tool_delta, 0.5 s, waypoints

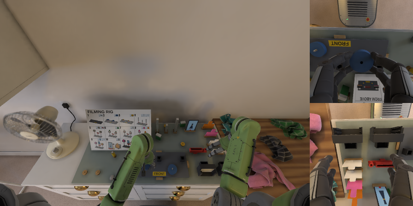R 383 673 286, 0 100 0, -100 0 0, 126, tips 18 -74 147, 18 74 147, -18 74 147, -18 -74 147. L -53 719 237, 0 100 0, -100 0 0, 37, tips 18 27 146, 18 -26 146, -18 -26 146, -18 26 146. Base. Camera 830, 0 70 72, 100 0 0

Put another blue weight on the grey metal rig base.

R500500500500500500500i500500500m500500500 L503498540499500501485t500488496i500516495m500516495r500483495 B500500500
